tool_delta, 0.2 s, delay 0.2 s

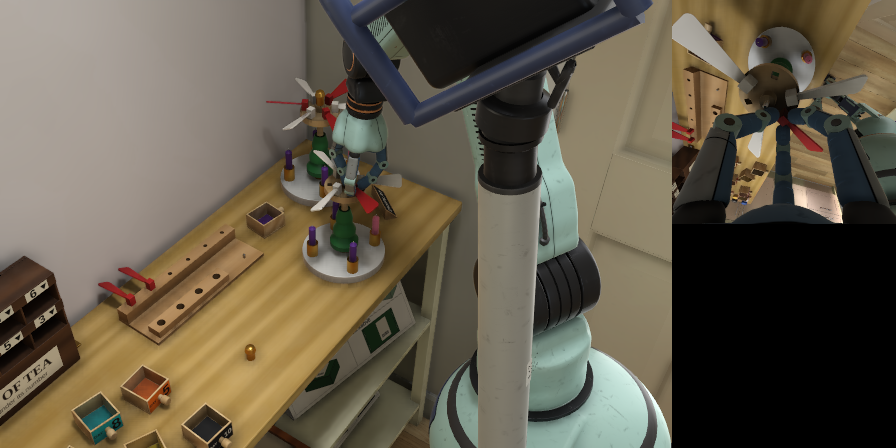R 41 840 1079, -8 100 -2, 72 5 -69, 13, tips 0 -15 146, 12 7 145, -14 7 146. Base. Camera 1815, 1 65 76, 100 -1 0

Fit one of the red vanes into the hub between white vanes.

R480488476499499478503t500499499i500501500m498501500 B500500500
